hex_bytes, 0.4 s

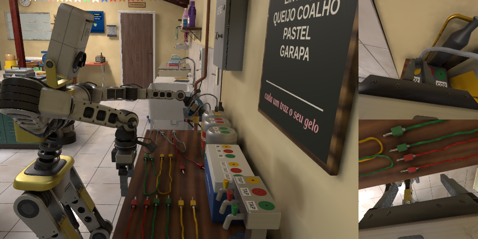R -156 451 795, 0 100 0, 1 0 -100, 110. L 185 439 1594, 84 55 1, 2 -1 -100, 17. Base. Camera 553, 1 28 96, 100 -2 0

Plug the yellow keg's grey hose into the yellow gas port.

8008008008008008000007B57F787F800800800FFF800800800
